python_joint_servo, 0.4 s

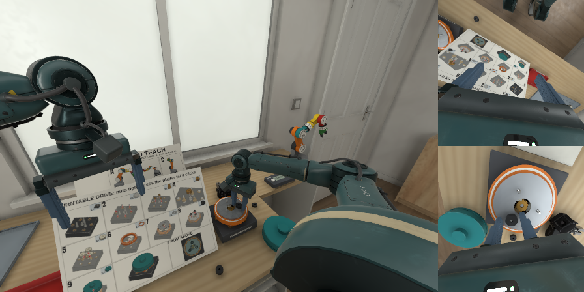R joints 45 77 -52 96 80 -85 96, 412 -460 94, 0 0 -100, 98 19 0, 36. L joints 110 2 -82 78 -71 102 -100, 412 -65 356, 0 0 -100, 0 100 0, 110. Torso joints 391. Base. Camera 98 -62 574, 68 -62 -40, -67 -74 0
right.servo_j([0.780, 1.338, -0.905, 1.680, 1.393, -1.476, 1.677])
right.gripper.move(0.036)
left.servo_j([1.926, 0.033, -1.439, 1.365, -1.246, 1.775, -1.751])
left.gripper.move(0.110)
torso.move(0.391)
base.move(0.000, 0.000, 0.000)

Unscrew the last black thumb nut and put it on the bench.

right.servo_j([0.795, 1.335, -0.923, 1.677, 1.393, -1.477, 2.462])
right.gripper.move(0.020)
left.servo_j([1.925, 0.034, -1.440, 1.366, -1.247, 1.774, -1.751])
